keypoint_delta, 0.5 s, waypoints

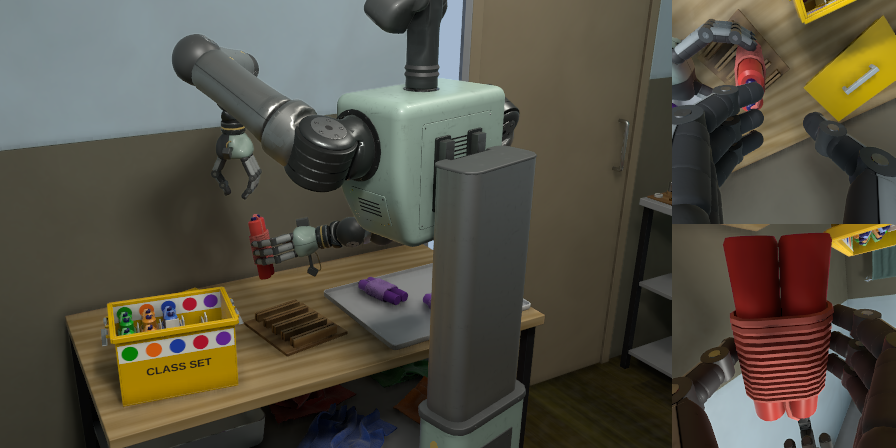R -191 696 1714, -97 21 9, -11 -12 -99, 68, tips 0 -44 145, 23 43 147, 0 42 147, -23 41 147. L -252 540 1721, 1 100 1, -99 0 15, 32, tips 0 25 144, 23 -25 147, 0 -25 146, -23 -25 146. Base. Camera 963, 0 35 94, 100 1 0

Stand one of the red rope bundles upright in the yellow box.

R448503495490441488497462516t500530494i500482498m500481498r500479497 L500500500494500500503500499t500500500i500501500m500500500r500500500 B500500500
